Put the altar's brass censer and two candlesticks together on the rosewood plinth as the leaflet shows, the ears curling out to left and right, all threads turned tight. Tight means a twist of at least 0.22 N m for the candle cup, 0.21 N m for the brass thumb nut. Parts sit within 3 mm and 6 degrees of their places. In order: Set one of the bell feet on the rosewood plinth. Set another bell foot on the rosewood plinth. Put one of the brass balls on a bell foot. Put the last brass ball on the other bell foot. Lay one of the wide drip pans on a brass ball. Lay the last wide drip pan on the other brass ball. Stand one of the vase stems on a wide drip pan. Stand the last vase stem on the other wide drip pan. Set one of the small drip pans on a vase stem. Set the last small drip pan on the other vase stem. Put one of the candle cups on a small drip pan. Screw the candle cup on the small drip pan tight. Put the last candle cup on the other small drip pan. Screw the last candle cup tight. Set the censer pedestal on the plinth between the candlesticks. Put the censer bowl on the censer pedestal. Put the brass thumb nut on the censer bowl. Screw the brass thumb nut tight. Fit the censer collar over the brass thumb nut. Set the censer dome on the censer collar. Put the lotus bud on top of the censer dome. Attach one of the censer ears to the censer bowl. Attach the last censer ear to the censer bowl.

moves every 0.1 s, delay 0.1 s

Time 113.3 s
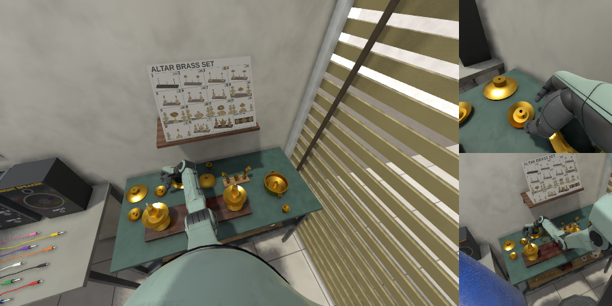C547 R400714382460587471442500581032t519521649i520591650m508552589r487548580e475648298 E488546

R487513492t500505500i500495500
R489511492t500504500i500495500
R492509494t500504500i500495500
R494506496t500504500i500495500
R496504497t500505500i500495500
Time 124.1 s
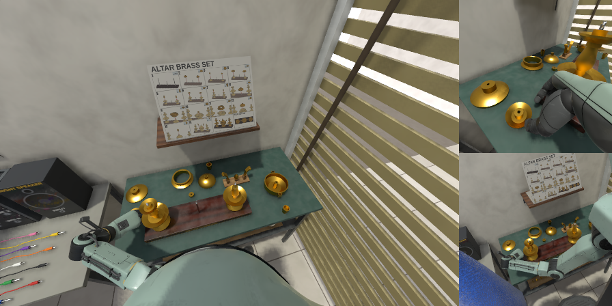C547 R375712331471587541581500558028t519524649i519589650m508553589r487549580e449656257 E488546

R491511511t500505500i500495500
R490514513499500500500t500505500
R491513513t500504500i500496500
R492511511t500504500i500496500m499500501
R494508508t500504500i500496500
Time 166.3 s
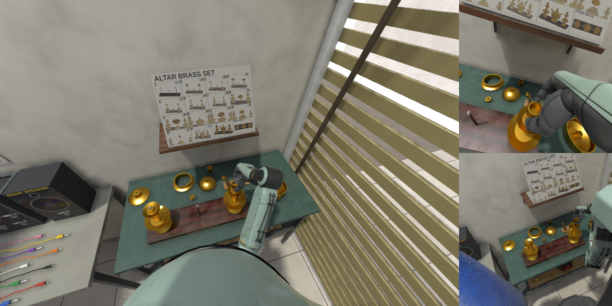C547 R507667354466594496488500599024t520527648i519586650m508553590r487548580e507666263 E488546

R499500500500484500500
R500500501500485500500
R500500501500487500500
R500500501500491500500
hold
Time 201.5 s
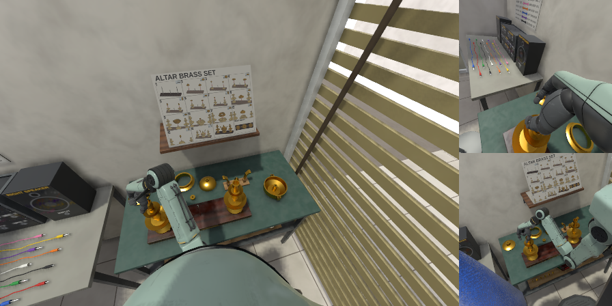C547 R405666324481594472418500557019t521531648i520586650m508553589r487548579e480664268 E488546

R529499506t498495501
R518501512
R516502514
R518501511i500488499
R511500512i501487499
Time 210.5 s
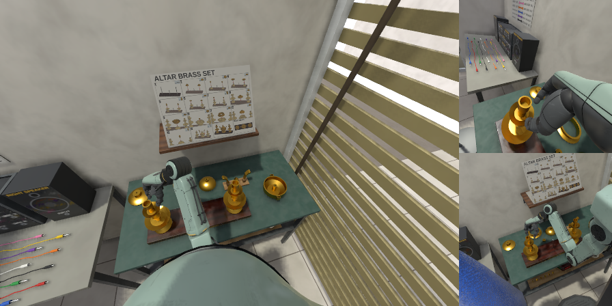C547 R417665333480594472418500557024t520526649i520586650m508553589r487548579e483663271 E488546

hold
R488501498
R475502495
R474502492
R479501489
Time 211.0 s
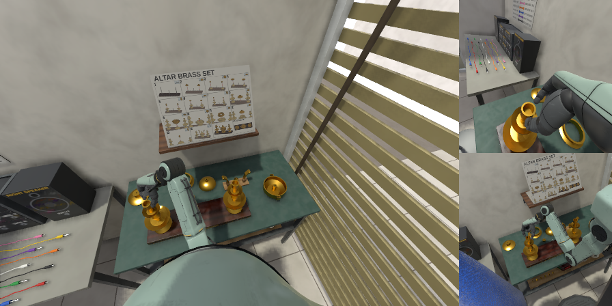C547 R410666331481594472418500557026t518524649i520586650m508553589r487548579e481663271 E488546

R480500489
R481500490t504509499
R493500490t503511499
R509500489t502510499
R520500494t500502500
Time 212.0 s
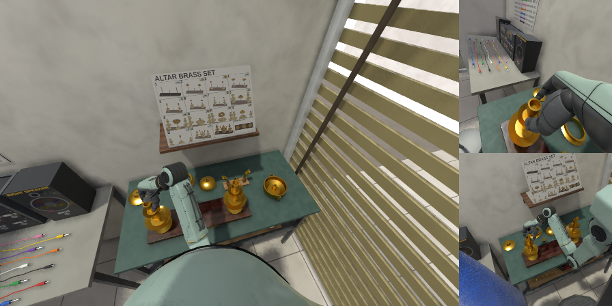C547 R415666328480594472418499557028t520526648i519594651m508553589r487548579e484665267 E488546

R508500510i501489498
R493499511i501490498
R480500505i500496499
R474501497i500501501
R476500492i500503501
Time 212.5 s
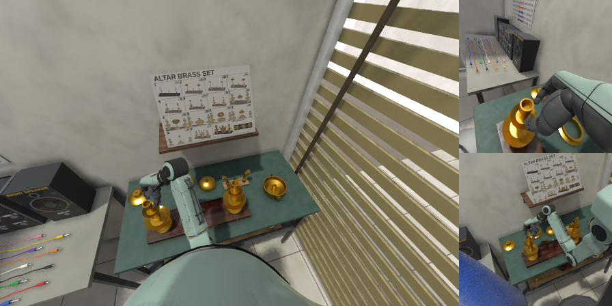C547 R412666332481594472418500557022t520526648i520583649m508553589r487548579e482663271 E488546

R482499489
R482499489
R482500490t503508500
R494500491t503510499
R510501491t501508499
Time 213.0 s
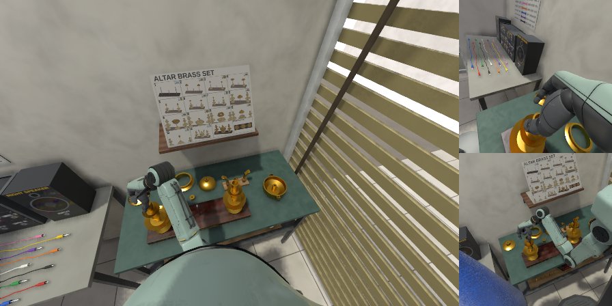C547 R403666326481594472418500557026t520524649i520586650m508553589r487548579e478663270 E488546

R520500496t500502500
R523499502t499498500
R520499507
R518501510t499498500
R518502511
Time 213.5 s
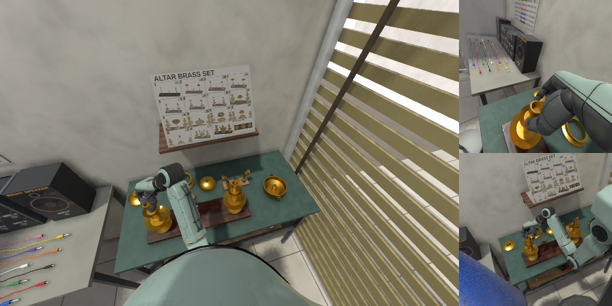C547 R412666327480594472418499557026t520527648i520592650m508553589r487548579e482665267 E488546

R518501510i499492499
R507499510i500490499
R492499509500499500500i500490499
R484501501500497499500i500497500
R484502493500494499500i500501500
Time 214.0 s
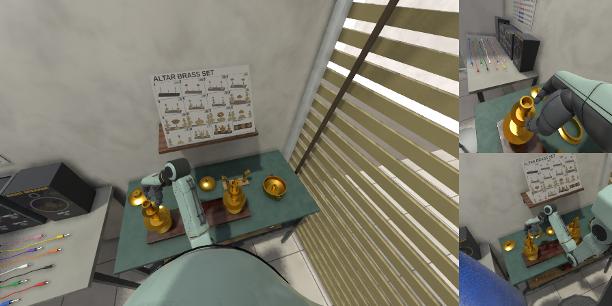C547 R414666332481594472417500556023t519526648i520584650m508553589r487548579e482664271 E488546

R488501492500490500500
R493501494500485501500i500502500
R496502497500483501500
R497502499500483500500
R498501500500486500500
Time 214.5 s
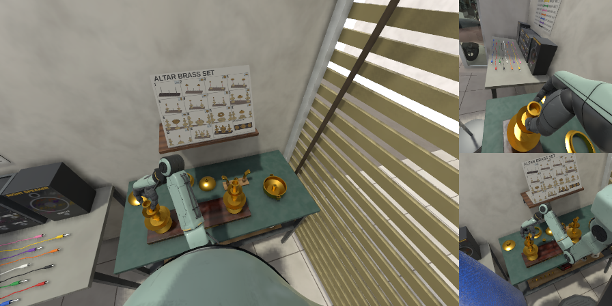C547 R410667328488594468406500534024t519526648i520586650m508553589r487548579e479662275 E488546

R499500500500490500500
hold
hold
hold
hold
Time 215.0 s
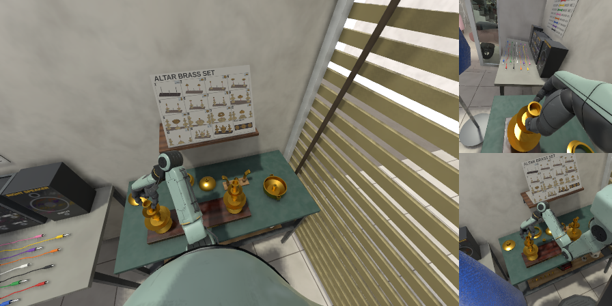C547 R410667328492594467402500522024t519526648i520586650m508553589r487548579e477659279 E488546

R499500500500501500500t500501500
R500500500500502500500t500505500i500497500
hold
Rt500504500i500496500
Rt500504500i500496500
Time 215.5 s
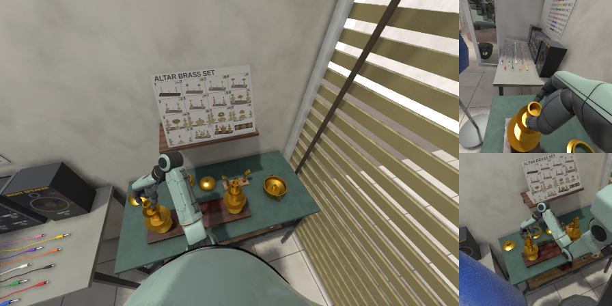C547 R410667328492594467403500524019t519530649i520584650m508553589r487548579e477660279 E488546

Rt500499500i500496500
Rt500498500i500499500
R500500500500501500500t501512497i501490497m500500499r500500499
R500500500500507500500t502525493i503478493m500500496r500500497
R501500500500513500500t503534489i505469489r500500496
R501499500500516500500m500500496
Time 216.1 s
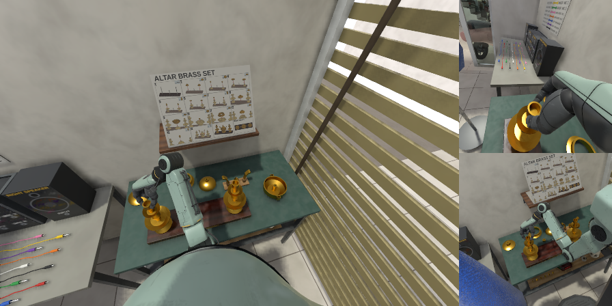C547 R410667328490594467405500531015t519532648i520579649m508553587r487548577e478660277 E488546

R501499500500517500500m500500496r500500497
R502500500500518500500t505532489m500500496r500500497
R502500500500518500500t505529490i505473490m500500496r500500497
R502500500501518500500t504522494i503480494m500500496r500501497
R502500499501518500500t504516496i502485496r500501497
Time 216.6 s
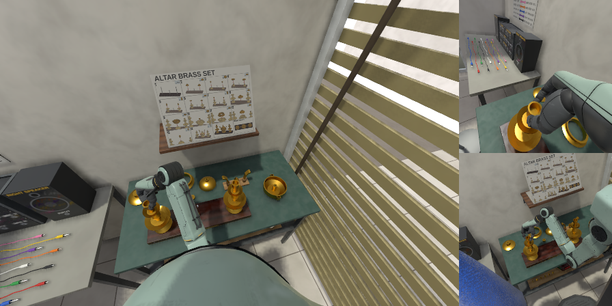C547 R410667328480594472420500560014t518533648i521580649m508553581r487548572e482664268 E488546

R501500499500518500500t504513497i501487497m500500497r500501497
R501500500500518500500t504517495i502483495m500501497r500501497
R502500499500518500500t504514497i501487497
R501500499500518500500t504518495i502483495r500501498
R501500499500519500500t505521495i503480494r499502499
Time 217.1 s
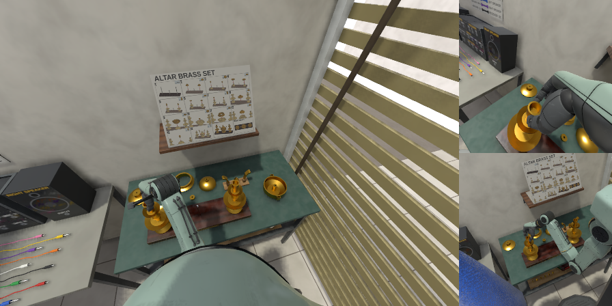C547 R411667328471594481446500584015t518533648i521580650m508554576r487550568e484667259 E488546

R502500499501519500500t506524493i504477493
R501500499501518500500t507527492i504474491
R501500499500518500500t507530490i504470489
R501500499500518500500t508531489i504469488
R501500499500518500500t507529491i503472490
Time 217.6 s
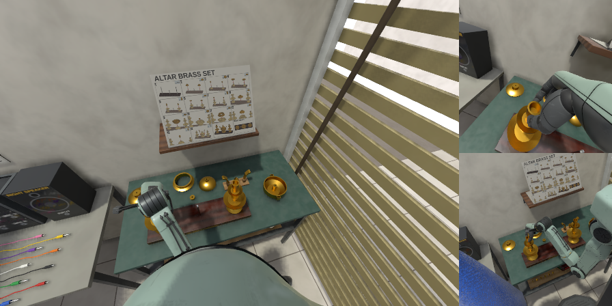C547 R411667328466594492478500597014t517533648i522580650m508554576r486552567e485668253 E488546

R501499499500519500500t508530490i503471489
R501499499500519499500t508528491i502472490
R501500498500518499500t509530490i503471489
R501500498500518500500t510531489i504469488
R502500498500519500500i505470489
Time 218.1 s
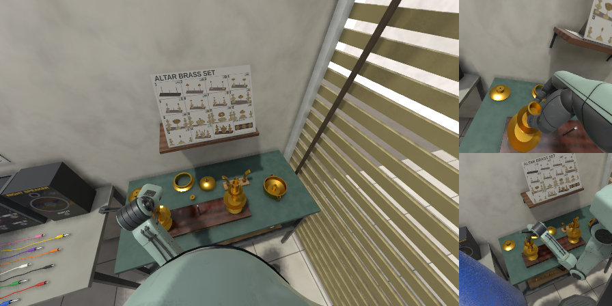C547 R411667328466594504512500599014t517533648i520580650m508554576r486552567e483668251 E488546

R502500498500519499500
R501500498500519499500
R501500498499519500500
R501500498499519500500
R501500500500495500500
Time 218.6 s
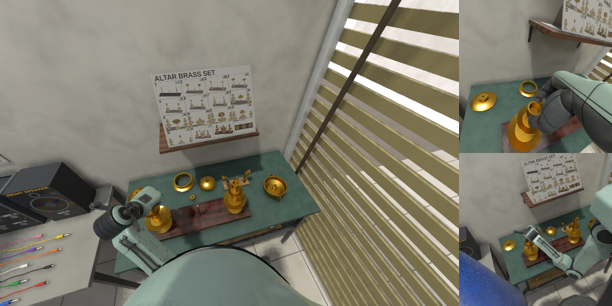C547 R411667327469594516545500589014t516533648i520580650m508554576r486552567e477667252 E488546

Rt512531489
hold
hold
hold
R500499500500506499500
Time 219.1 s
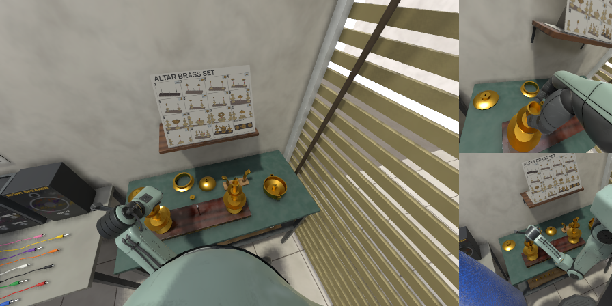C547 R411667327468594513538500593014t518533648i520580650m508554576r486552567e478667251 E488546

R501499501500511499500
R501499500499511499500
R501499500499510500500
R502499500500506500500t512532489i505471489
hold
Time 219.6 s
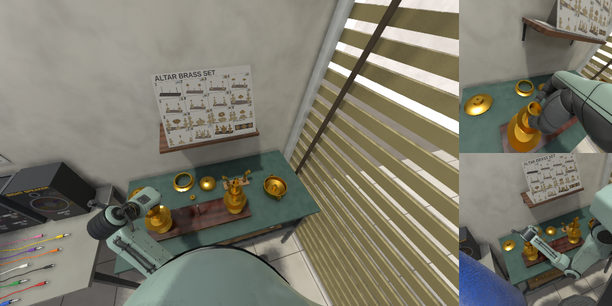C547 R411667328470594517551500586014t515533648i520580650m508554576r486552567e475666253 E488546

Rt515532489
hold
hold
R501500500500500500500
hold
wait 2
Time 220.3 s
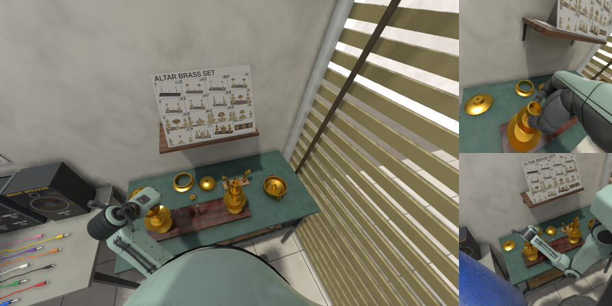C547 R411667328470594517550500587014t516533648i521580650m508554576r486552567e474666253 E488546

R501499500500504500500t510520495i502482495
R502499500500506499500t502503499i500497499
Rt500499500i500501500
hold
Rt500501500i500501500
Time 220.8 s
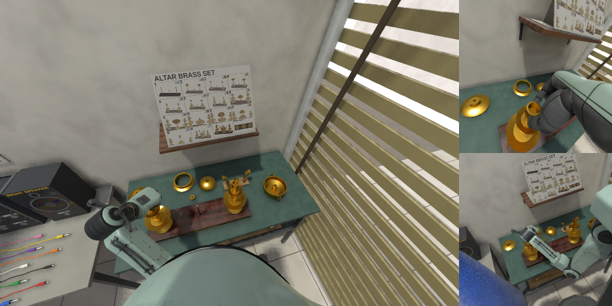C547 R411667328472594518554500584017t516531648i521581650m508554576r486552567e473666253 E488546

Rt501500500i500501500
Rt501497500i500504500
Rt502494500i499506500m500499505r500498505
Rt504493500m500500507r500499506
Rt503497500i499502500m500500507r500499506
Rm500500507r501499506
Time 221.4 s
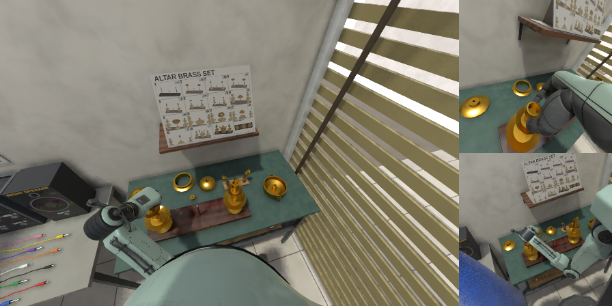C547 R411667328472594518554500584026t518525648i520587650m508553580r486551571e473666253 E488546

R500500500m500499506r501499505
R501499500t500498500i499502500m500500503r500498505
R505494498t500495500i499506500m500500502r500499503
R509488495t500491500i500509500m500500502
R510484494t500492500i500509500
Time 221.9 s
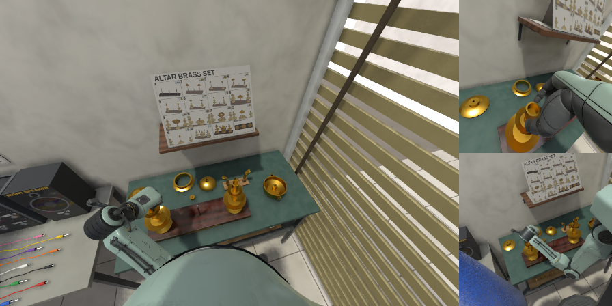C547 R412666327472594518554500584030t519522648i519590650m508553588r486549579e473666253 E488546

R508482497500498500500
R501483509500494501500
R492485521500490501500
R480489530500489500500
R470496535501489500500
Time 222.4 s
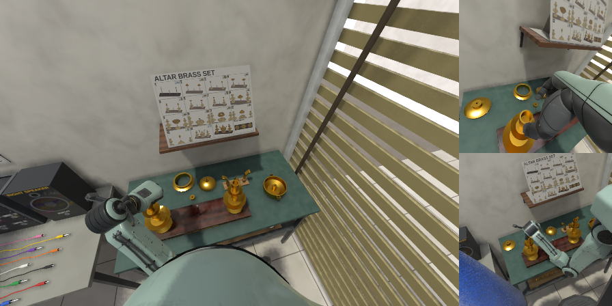C547 R413657330469594516547500588042t519515648i519598650m508552589r487549580e471665257 E488546

R464507533501494501500
R462517528501500502500
R461524524501504502500
R462528521501507501500
R463530521501508501500
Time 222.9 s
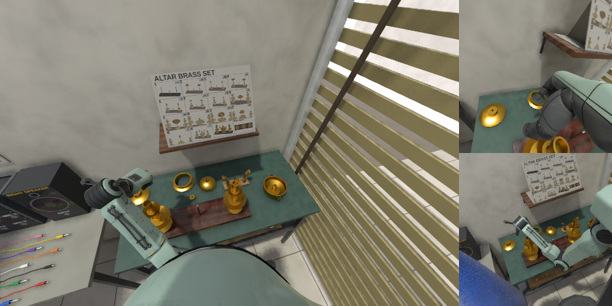C547 R396661345468594513539500592042t519515648i519598650m508552589r487549580e461659266 E488546

R464531522501508501500
R467530523501508501500
R470528522501507501500
R473527521502506501500
R475526521501505501500
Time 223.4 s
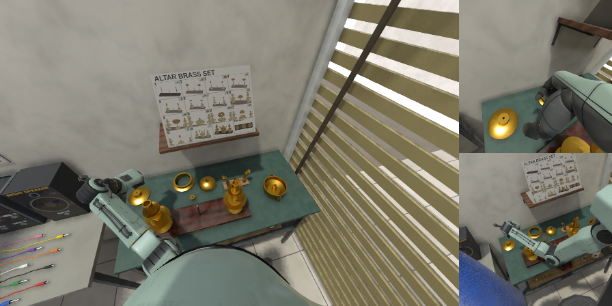C547 R376679359470594519553500585042t519515648i519598650m508552589r487549580e448650273 E488546

R480522518501503501500
R486516514
R493511507
R497504502
hold
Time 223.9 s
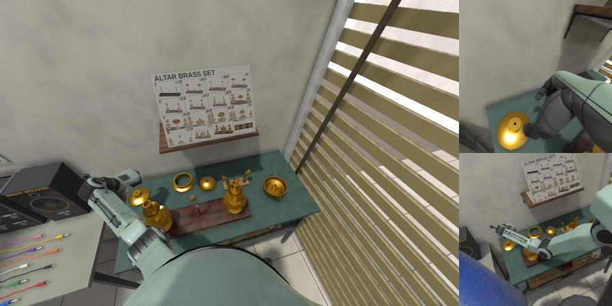C547 R366689368470593521557499582042t519515648i519598650m508552589r487549580e440642279 E488546

R500500500500500501500
hold
hold
R500502500
R500507499e500507500
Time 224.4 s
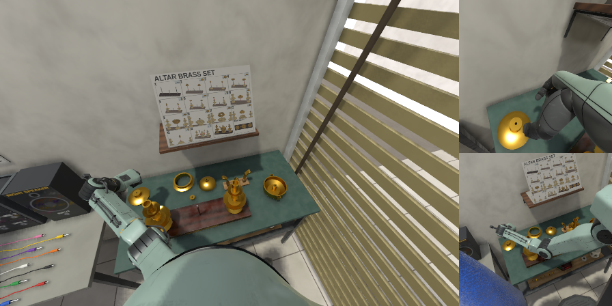C547 R366690368469593521557500582042t519515648i519598650m508552589r487549580e440642279 E488546

R500514499e500516500
R500522500e500521500
R500526501e500521500
R500524500e500520500
R501519500e500519500
